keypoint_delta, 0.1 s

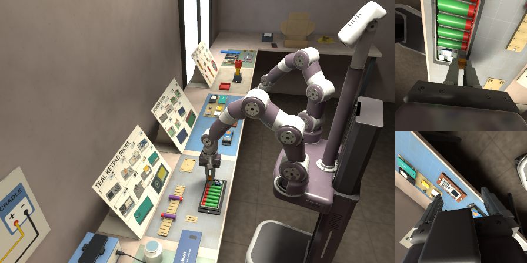R 319 851 1512, -23 91 33, 54 40 -74, 94. L 38 938 1006, 1 100 0, -97 1 23, 17. Base. Camera 1795, -1 56 83, 100 2 0

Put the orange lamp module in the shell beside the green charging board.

R500500500 L503510506515500482482500490 B500500500
